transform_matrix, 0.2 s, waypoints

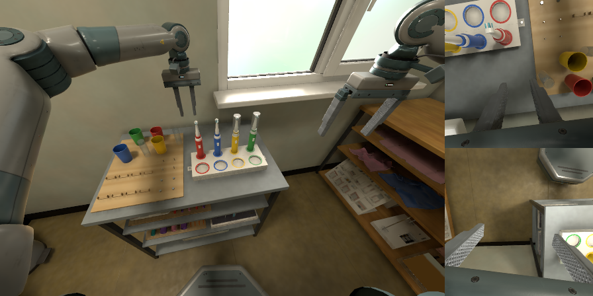R 498 -388 1039, 0 0 -100, 0 100 0, 128. L 700 135 989, 0 0 -100, -18 98 0, 42. Base. Camera 138 -3 1324, 71 -1 -70, -2 -100 0
right matrix: -1.000 0.001 -0.002 0.498 0.001 1.000 0.000 -0.388 0.002 0.000 -1.000 1.039; gripper: 0.128
left matrix: -0.984 -0.178 -0.003 0.700 -0.178 0.984 0.003 0.135 0.002 0.004 -1.000 0.989; gripper: 0.042
base: 0.000 0.000 0.000

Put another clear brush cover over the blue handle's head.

left matrix: -0.984 -0.179 -0.001 0.715 -0.179 0.984 0.006 0.189 0.000 0.006 -1.000 0.950
base: 0.000 0.000 -0.001
